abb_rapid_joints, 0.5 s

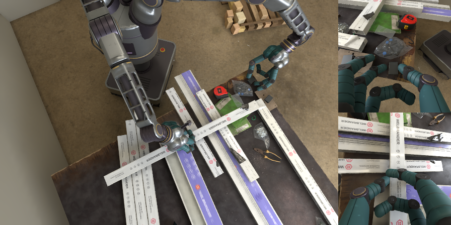R joints -43 87 -15 39 32 61 -19, 643 556 77, -18 47 -87, 72 66 20, 52, tips 0 -31 234, 37 -13 213, 0 50 235, -37 -35 156. L joints 88 49 -16 65 -136 -84 118, 142 877 29, 56 -38 -74, -56 -83 0, 37, tips 0 27 233, 37 -78 235, 0 -39 236, -37 35 156. Torso joints 26. Camera 809 497 1175, -25 -7 -97, -27 96 0
T_ROB_R: MoveAbsJ [-43.3,87.3,-14.6,38.9,32.5,60.7,-18.9], vmax, fine, tool0;
T_ROB_R: g_MoveTo 52.3;
T_ROB_R: Set_thumb [0.0,-30.5,233.9];
T_ROB_R: Set_index [36.8,-13.4,212.9];
T_ROB_R: Set_middle [0.0,50.1,235.0];
T_ROB_R: Set_ring [-36.8,-34.7,156.1];
T_ROB_L: MoveAbsJ [87.7,48.7,-15.6,65.1,-135.8,-83.8,118.5], vmax, fine, tool0;
T_ROB_L: g_MoveTo 37.3;
T_ROB_L: Set_thumb [0.0,26.5,233.5];
T_ROB_L: Set_index [36.8,-77.9,234.9];
T_ROB_L: Set_middle [0.0,-39.1,235.8];
T_ROB_L: Set_ring [-36.8,34.6,155.8];
Set_torso [26.0];

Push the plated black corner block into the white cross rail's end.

T_ROB_R: MoveAbsJ [-43.2,87.4,-14.5,39.8,32.2,59.3,-20.1], vmax, fine, tool0;
T_ROB_R: g_MoveTo 37.4;
T_ROB_R: Set_thumb [0.0,-27.3,233.6];
T_ROB_R: Set_index [36.9,-12.8,213.0];
T_ROB_R: Set_middle [0.0,38.2,233.0];
T_ROB_R: Set_ring [-36.9,-34.6,156.0];
T_ROB_L: MoveAbsJ [87.7,48.6,-15.5,65.7,-135.6,-83.0,117.9], vmax, fine, tool0;
T_ROB_L: g_MoveTo 43.9;
T_ROB_L: Set_thumb [0.0,32.6,230.1];
T_ROB_L: Set_index [36.9,-78.5,234.8];
T_ROB_L: Set_ring [-36.9,34.7,155.6];
